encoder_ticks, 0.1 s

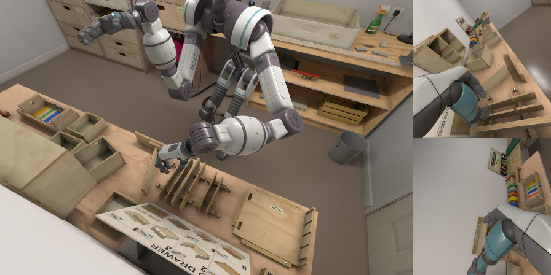R joints 70 -21 -4 132 -11 -91 96, 731 -37 538, 72 69 8, 67 -67 -32, 119, tips 21 -14 152, 30 130 154, 6 130 155. L joints 72 54 -28 93 80 -76 -36, 779 382 147, 10 5 -99, -58 81 -2, 24, tips 21 -35 153, 30 -80 155, 6 -80 155. Torso joints 418. Base. Camera 982 757 849, -46 -44 -77, -71 70 3
2850,1804,1997,3545,1925,1007,3136,119,21,-14,152,30,130,154,6,130,155,2868,2659,1735,3104,2964,1180,1640,24,21,-35,153,30,-80,155,6,-80,155,418,0,0,2048

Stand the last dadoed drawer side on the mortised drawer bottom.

2850,1804,1998,3546,1926,1007,3135,119,21,-14,152,30,130,154,6,130,155,2906,2603,1706,3088,2929,1165,1701,24,21,-35,153,30,-80,154,6,-81,155,418,0,0,2048
